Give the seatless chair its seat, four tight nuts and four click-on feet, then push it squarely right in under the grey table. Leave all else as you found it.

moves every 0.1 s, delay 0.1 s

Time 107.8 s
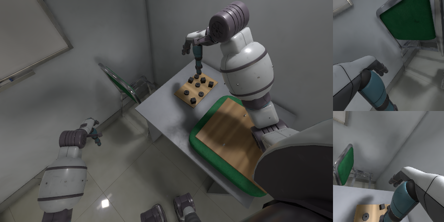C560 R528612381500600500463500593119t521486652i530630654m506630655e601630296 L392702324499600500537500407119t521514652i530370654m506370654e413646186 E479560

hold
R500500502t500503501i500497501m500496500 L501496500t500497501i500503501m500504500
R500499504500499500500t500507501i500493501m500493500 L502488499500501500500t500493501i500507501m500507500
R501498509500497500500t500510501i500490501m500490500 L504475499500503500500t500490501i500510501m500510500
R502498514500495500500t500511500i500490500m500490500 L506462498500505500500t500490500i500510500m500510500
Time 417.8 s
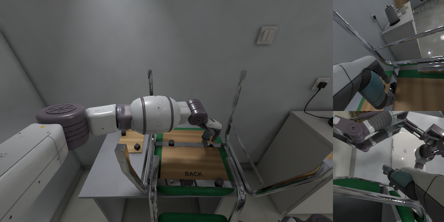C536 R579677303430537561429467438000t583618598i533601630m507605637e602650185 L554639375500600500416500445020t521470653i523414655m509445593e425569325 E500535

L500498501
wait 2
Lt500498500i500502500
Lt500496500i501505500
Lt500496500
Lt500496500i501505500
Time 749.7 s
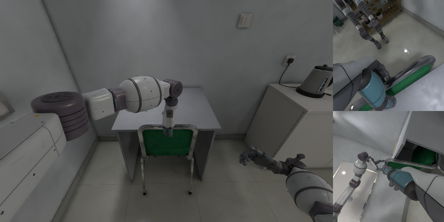C536 R605653345423478440437510577000t583617598i533600629m507605637e620626262 L499639403502588547500453588049t521477653i530408654m506407655e427560325 E500535

L500495503501499501500
L500485496
L498475486500499500500
L493470478500496500500
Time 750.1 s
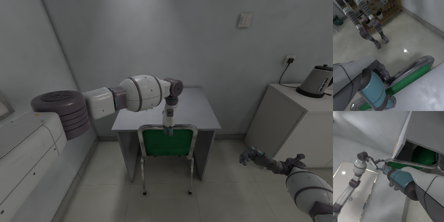C536 R604653345423478440437510577000t583617598i533600629m507605637e620626262 L499636403500588548500452588049t521477653i530407654m506407655e427558325 E500535

L489472472500492500500e471485496
L484477468499488500500e464486492
L480481466499484500500e462490490
L477484464499482500500e461493488
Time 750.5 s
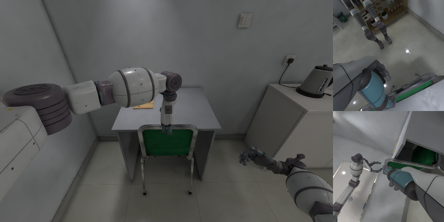C536 R605653346423478440438510577000t583617598i533600629m507605637e620626262 L496626394497587548493451587049t521477653i530407654m506407655e414553323 E500535

L477483464499482499500e462494487
L477482464499482499500e463492486
L477483464499482500500
L478484466499483500500
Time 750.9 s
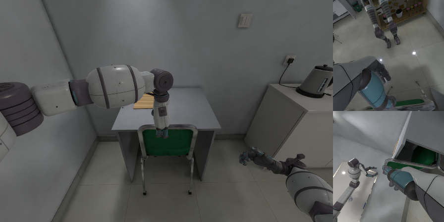C536 R605653345423478440438510577000t583617598i533600629m507605637e620626262 L486618377484587546469452582049t521477653i530407654m506407655e398549318 E500535

L480486469498484500500
L485490477498488500500
L491494485499492500500
L496497493
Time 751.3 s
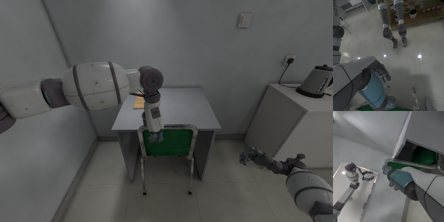C536 R605653346423478440438510577000t583617598i533600629m507605637e620626262 L477612365475588541452452573049t521477653i530407654m506407655e386547312 E500535

hold
hold
hold
hold
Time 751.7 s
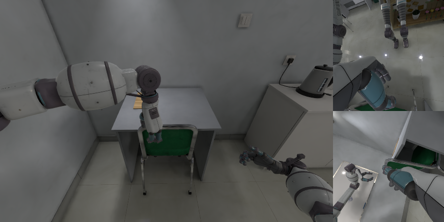C536 R605653345423478440437510577000t583617598i533600629m507605637e620626262 L476611363473588540449452572049t521477653i530407654m506407655e385547311 E500535

hold
hold
hold
hold
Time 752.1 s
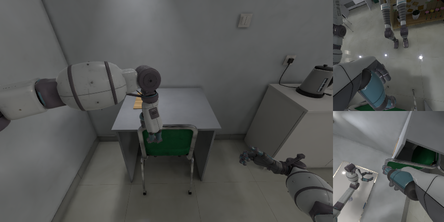C536 R605653345423478440437510577000t583617598i533600629m507605637e620626262 L476611363473588540449452572049t521477653i530407654m506407655e385547311 E500535

hold
hold
hold
hold
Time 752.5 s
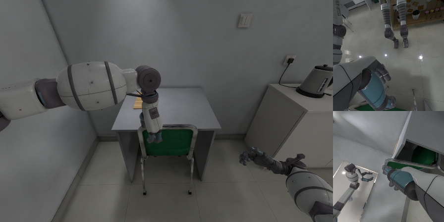C536 R605653345423478440437510577000t583617598i533600629m507605637e620626262 L476611363473588540449452572049t521477653i530407654m506407655e385547311 E500535

done
